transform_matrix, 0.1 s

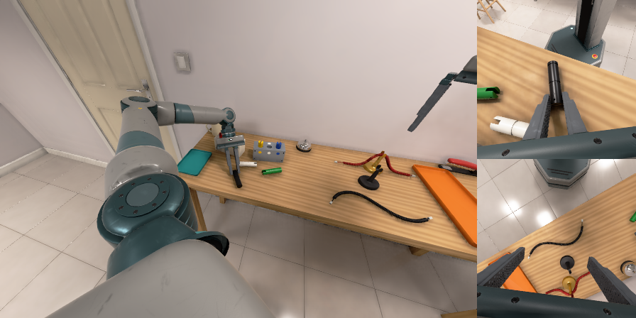R 713 45 345, 0 0 -100, 0 100 0, 128. L 398 524 19, -19 -54 -82, -94 33 0, 24. Camera 104 73 558, 44 62 -65, 82 -58 0
right matrix: -1.000 0.001 -0.003 0.713 0.001 1.000 -0.002 0.045 0.003 -0.002 -1.000 0.345; gripper: 0.128
left matrix: -0.269 -0.944 -0.191 0.398 -0.772 0.330 -0.543 0.524 0.575 0.001 -0.818 0.019; gripper: 0.024

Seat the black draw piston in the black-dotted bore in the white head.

right matrix: -1.000 0.001 -0.001 0.713 0.001 1.000 -0.001 0.045 0.001 -0.001 -1.000 0.345
left matrix: -0.270 -0.944 -0.189 0.398 -0.774 0.330 -0.541 0.523 0.573 0.001 -0.820 0.023; gripper: 0.000
